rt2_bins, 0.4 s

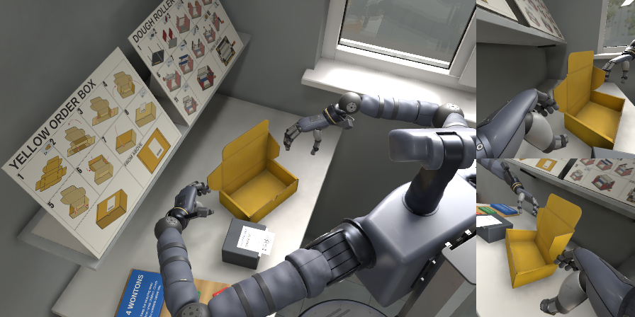R 527 -48 126, -11 34 -93, 54 81 23, 75, tips 15 2 124, 21 92 125, 4 91 126, -13 92 122, -28 94 108. L 488 327 138, 6 -65 -76, -91 27 -31, 50, tips 15 -14 125, 21 -79 125, 4 -79 125, -13 -80 122, -28 -82 109. Base. Camera -261 660 1286, 56 -33 -76, -51 -86 0

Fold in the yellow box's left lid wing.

0 115 135 124 106 99 174 56 128 128 128 128 128 128 128 128 128 128 128 128 128 128 128 160 134 126 99 159 166 123 128 128 128 128 128 128 128 128 128 128 128 128 128 128 128 128 128 128
